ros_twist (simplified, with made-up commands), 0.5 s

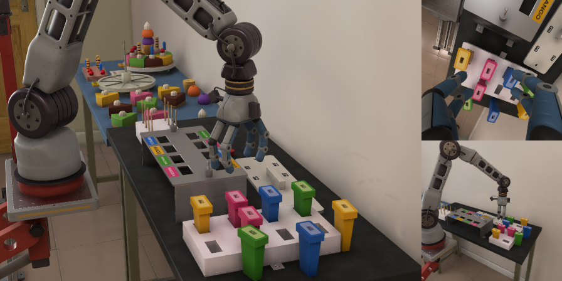R 662 -322 186, 0 0 -100, 91 42 0, 79, tips 18 -51 147, 18 44 147, -18 44 147, -18 -44 147. Camera 223 -1509 698, 28 89 -35, 95 -31 -1

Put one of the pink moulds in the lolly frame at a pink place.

twist: {linear: {x: -0.016, y: -0.017, z: -0.103}, angular: {x: 0.00, y: -0.01, z: -0.75}}
gripper: {position: 0.051}
thumb: {thumb_x: 0.000, thumb_y: 0.028, thumb_z: 0.000}
index: {index_x: 0.000, index_y: -0.020, index_z: 0.000}
middle: {middle_x: 0.000, middle_y: -0.020, middle_z: 0.000}
ring: {ring_x: 0.000, ring_y: 0.020, ring_z: 0.000}
